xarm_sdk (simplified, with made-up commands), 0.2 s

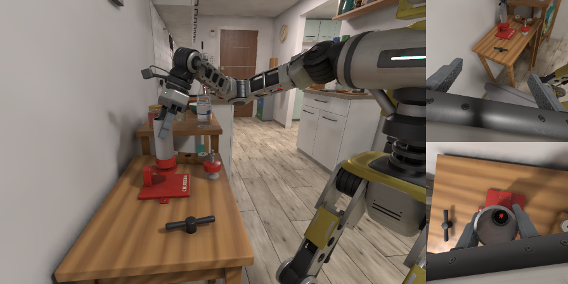R 489 -378 943, 43 -1 -90, -1 -100 0, 51. L 349 227 1117, 29 -85 -45, -91 -10 -40, 110. Base. Camera 609 168 1100, -44 -83 -33, -88 47 0
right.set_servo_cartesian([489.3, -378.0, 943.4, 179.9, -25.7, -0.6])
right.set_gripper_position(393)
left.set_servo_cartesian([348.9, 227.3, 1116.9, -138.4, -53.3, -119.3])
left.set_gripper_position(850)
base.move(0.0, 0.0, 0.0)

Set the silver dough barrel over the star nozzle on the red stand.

right.set_servo_cartesian([489.9, -379.3, 941.4, 179.9, -25.7, -11.1])
right.set_gripper_position(331)
left.set_servo_cartesian([349.2, 227.2, 1116.9, -138.5, -53.3, -119.3])
base.move(-0.1, 0.0, 0.0)
